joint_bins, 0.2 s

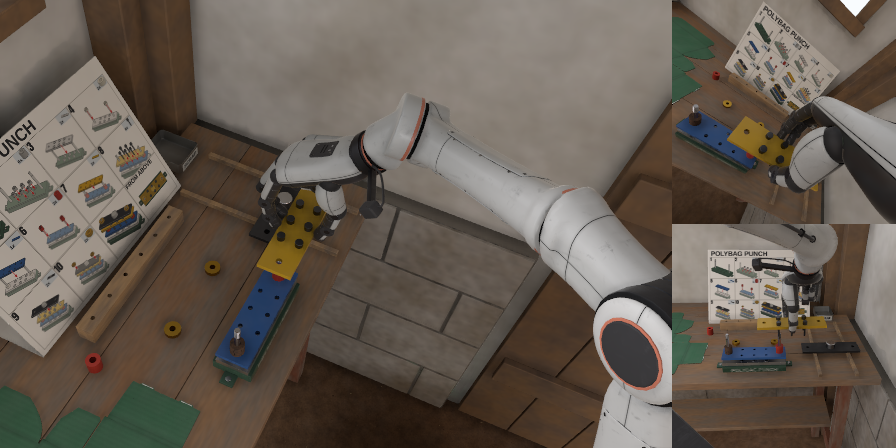R joints 89 15 97 24 52 -79, 177 -610 174, 2 -1 -100, 69 -72 2, 52, tips 21 30 176, 34 103 178, 8 103 177, -14 61 80, -31 59 72. Torso joints 460. Base. Camera 487 -39 997, -35 -52 -78, -90 42 12

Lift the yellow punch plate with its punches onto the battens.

142 144 106 125 143 114 70 128 128 128 128 128 128 128 128 128 128 128 128 128 128 128 128 128 128 128
